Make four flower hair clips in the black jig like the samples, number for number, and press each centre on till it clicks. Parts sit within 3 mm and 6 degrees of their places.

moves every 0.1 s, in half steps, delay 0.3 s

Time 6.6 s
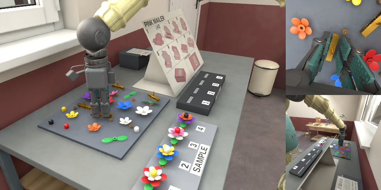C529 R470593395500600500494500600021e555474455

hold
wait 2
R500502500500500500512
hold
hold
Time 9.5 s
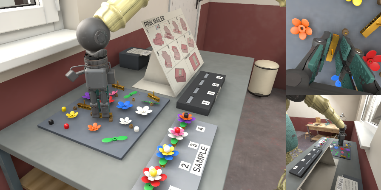C529 R470593395500600500494500600021e555474455

hold
hold
hold
R500502500500500500508
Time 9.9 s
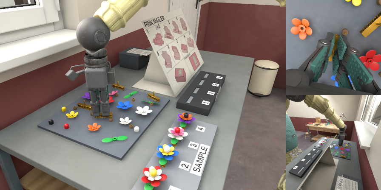C529 R469592395500600500494500600009e555474455

hold
hold
hold
hold
R500502498
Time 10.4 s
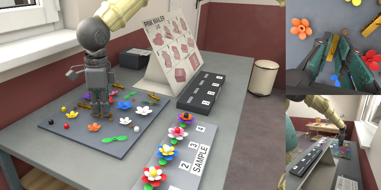C529 R469593395500600500494500600017e555474455

hold
hold
R502500500500500500492
hold
R500500500
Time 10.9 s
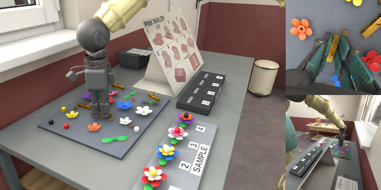C529 R469593395500600500494500600017e554474455

hold
hold
R500500500500500500497
hold
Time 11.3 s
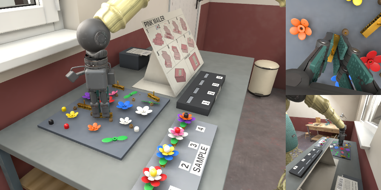C529 R469593395500600500494500600012e554474455

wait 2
R500486498
R500470498
R502446500
R504430500e524472509
R510434503500496500500
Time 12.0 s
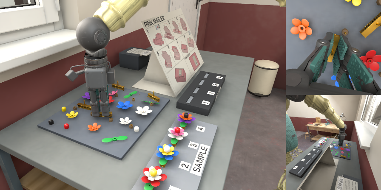C529 R469592395500600500494500600012e555474455

R522446505500490500500
R549460511500480500500
R575470518500472500500e549470551
R593484523500468500500e555476563
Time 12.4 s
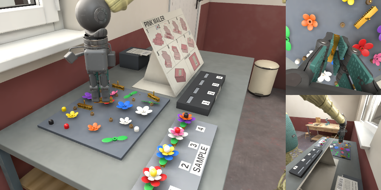C529 R471578396500600500492500600012e559468457

R599494526500466498500e555480563
R601500526500464498500e557482561
R603500524500464498500e557486561
R603500526500464498500e557490561
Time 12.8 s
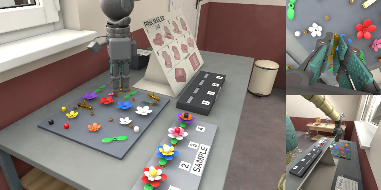C529 R487573400499600500472500596012e569461467

R601500526500464498500e559494561
R601502526500464498500e559498559
R603502526500464498500e561500559
R603506526500464498500e561504557
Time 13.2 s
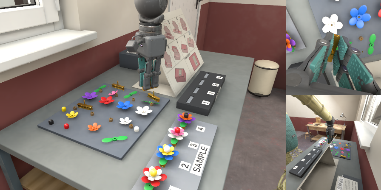C529 R509573405499600500447500585012e582458480

R599514524500464498500e555510555
R583528521500464498500e538518546
R563538516500466498500e518522535
R538540508502472498500e501522522
